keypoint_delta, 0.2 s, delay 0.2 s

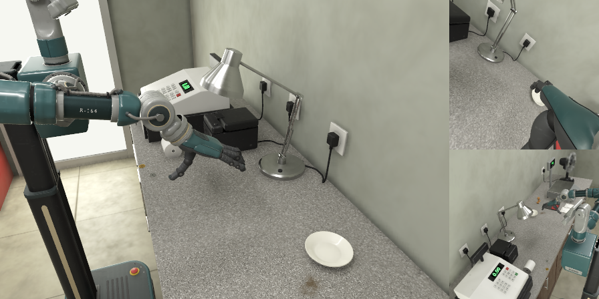R -53 465 679, 0 100 1, 95 0 32, 96, tips 15 -36 106, 21 130 107, 4 130 108, -13 131 104, -30 123 86. Camera 679, -1 50 87, 100 2 0

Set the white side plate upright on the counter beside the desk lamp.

R585541471501501501501500500t500500500i500501501m500499500r500500500l499502498
